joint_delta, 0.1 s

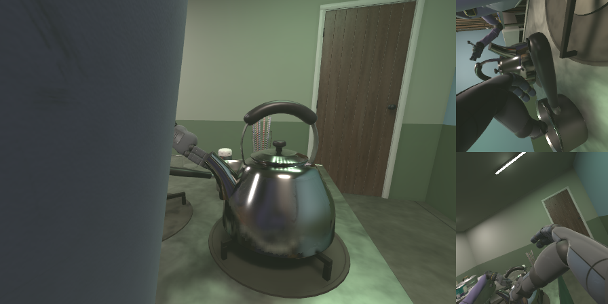R joints 51 25 -23 119 -88 51 -138, 452 -33 355, -36 91 -22, 82 41 39, 83, tips 17 -11 104, 26 92 107, 7 92 107. L joints 3 48 45 85 100 -91 -133, 430 583 102, 82 1 -58, 0 100 2, 51, tips 17 -7 105, 26 -74 107, 7 -74 107. Torso joints 259. Camera 215 82 247, 49 85 -22, 87 -50 0

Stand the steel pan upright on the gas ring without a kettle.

L506495501494506501495500t500500500i500500500m500500500
